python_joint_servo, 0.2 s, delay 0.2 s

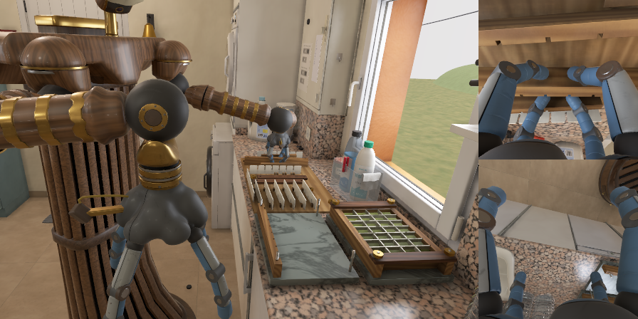R joints 74 95 -82 106 97 -96 -57, 615 -468 323, 0 0 -100, 0 100 0, 195, tips 0 -110 179, 109 0 179, 0 109 179, -109 0 179. L joints 20 77 98 91 -77 -70 -40, 326 874 57, -10 18 -98, -30 -94 -15, 49, tips 0 34 179, 35 0 178, 0 -34 179, -34 0 178. Torso joints 432. Base. Camera 895 -788 697, -41 84 -35, 89 45 4
right.servo_j([1.287, 1.663, -1.427, 1.848, 1.699, -1.681, -0.995])
right.gripper.move(0.195)
right.move_thumb(0.000, -0.110, 0.179)
right.move_index(0.109, 0.000, 0.179)
right.move_middle(0.000, 0.109, 0.179)
right.move_ring(-0.109, 0.000, 0.179)
left.servo_j([0.356, 1.335, 1.712, 1.585, -1.346, -1.228, -0.695])
left.gripper.move(0.049)
left.move_thumb(0.000, 0.034, 0.179)
left.move_index(0.035, 0.000, 0.178)
left.move_middle(0.000, -0.034, 0.179)
left.move_ring(-0.034, 0.000, 0.178)
torso.move(0.432)
base.move(0.000, 0.000, 0.000)

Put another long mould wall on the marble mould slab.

left.gripper.move(0.031)
left.move_thumb(0.000, 0.024, 0.179)
left.move_index(0.028, 0.000, 0.178)
left.move_middle(0.000, -0.026, 0.179)
left.move_ring(-0.028, 0.000, 0.179)
